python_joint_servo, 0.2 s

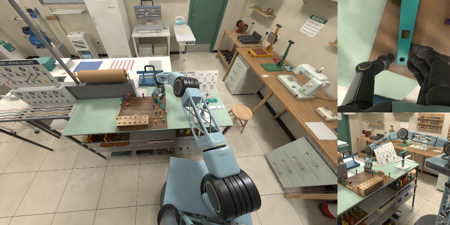R joints -22 78 20 46 -23 59 -87, 847 450 927, 0 1 -100, -58 81 0, 40, tips 0 -11 175, 30 53 178, 0 53 178, -30 53 178. Torso joints 706. Base. Camera 11 215 1848, 58 10 -81, 16 -99 0
arm.servo_j([-0.386, 1.364, 0.353, 0.804, -0.401, 1.022, -1.512])
arm.gripper.move(0.040)
arm.move_thumb(0.000, -0.011, 0.175)
arm.move_index(0.030, 0.053, 0.178)
arm.move_middle(0.000, 0.053, 0.178)
arm.move_ring(-0.030, 0.053, 0.178)
torso.move(0.706)
base.move(0.000, 0.000, 0.000)

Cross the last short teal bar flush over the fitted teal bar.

arm.servo_j([-0.389, 1.365, 0.348, 0.807, -0.406, 1.014, -1.506])
arm.move_middle(0.000, 0.053, 0.177)
arm.move_ring(-0.030, 0.052, 0.177)
